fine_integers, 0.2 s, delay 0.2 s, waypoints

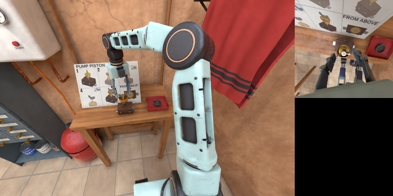R 524 206 160, -1 1 -100, 45 -89 -1, 66. Base. Camera 4 124 557, 75 -10 -66, -13 -99 0
52360,20553,15998,-30502,-7242,93,6611,0,0,0

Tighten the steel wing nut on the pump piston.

52311,20547,15943,-30218,-8441,95,4413,10,20,0
